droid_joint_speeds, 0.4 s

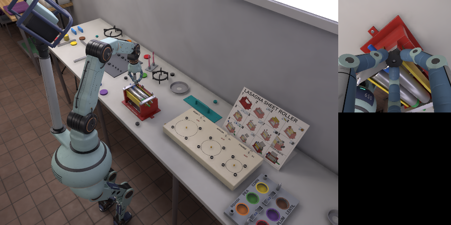R joints -20 22 92 -4 58 96, 478 169 149, 0 0 -100, 27 -96 0, 21, tips 0 -20 146, 16 9 146, -16 8 146. Torso joints 261. Base. Camera -414 -1021 1250, 52 51 -69, 70 -71 0

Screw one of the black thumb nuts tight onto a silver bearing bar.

[0.00, -0.01, 0.01, 0.00, -0.01, 2.06, 0.96, 0.000, 0.000, 0.000, 0.000, 0.000, 0.000, 0.000, 0.000, 0.000, 0.000, 0.000, 0.000, 0.000]
